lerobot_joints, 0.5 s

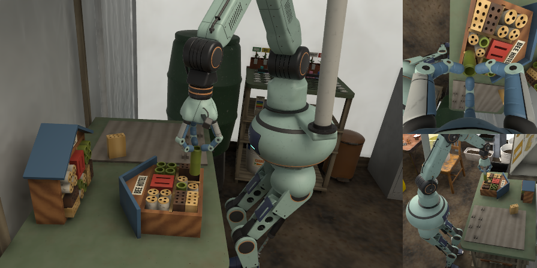R joints -47 27 102 -8 46 75, 329 364 184, 0 -1 -100, 93 -38 0, 23, tips 0 -20 132, 17 9 133, -16 9 132. Torso joints 286. Base. Camera 407 1110 581, -11 -90 -43, -99 9 7
{"j1.pos": -47.3, "j2.pos": 27.3, "j3.pos": 101.9, "j4.pos": -7.8, "j5.pos": 46.3, "j6.pos": 74.5, "grip.pos": 16, "thumb_x.pos": 0.0, "thumb_y.pos": -20.3, "thumb_z.pos": 132.4, "index_x.pos": 16.8, "index_y.pos": 9.4, "index_z.pos": 132.7, "middle_x.pos": -15.9, "middle_y.pos": 9.4, "middle_z.pos": 132.2, "t1.pos": 285.9, "forward.pos": 0.0, "left.pos": 0.0, "turn_left.pos": 0.0}

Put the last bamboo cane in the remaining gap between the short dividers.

{"j1.pos": -47.4, "j2.pos": 28.2, "j3.pos": 102.0, "j4.pos": -7.4, "j5.pos": 45.1, "j6.pos": 74.2, "grip.pos": 6, "thumb_x.pos": 0.0, "thumb_y.pos": -15.3, "thumb_z.pos": 129.4, "index_x.pos": 8.8, "index_y.pos": 5.4, "index_z.pos": 127.7, "middle_x.pos": -9.9, "middle_y.pos": 5.4, "middle_z.pos": 128.3, "t1.pos": 286.0, "forward.pos": -0.1, "left.pos": -0.1, "turn_left.pos": 0.0}
